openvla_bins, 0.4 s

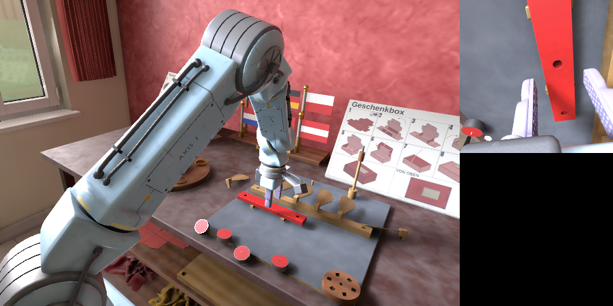R 110 135 781, -3 91 40, 59 -31 75, 44. Base. Camera 500, 3 -91 -41

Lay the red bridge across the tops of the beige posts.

127 132 133 128 128 129 156 128 128 128
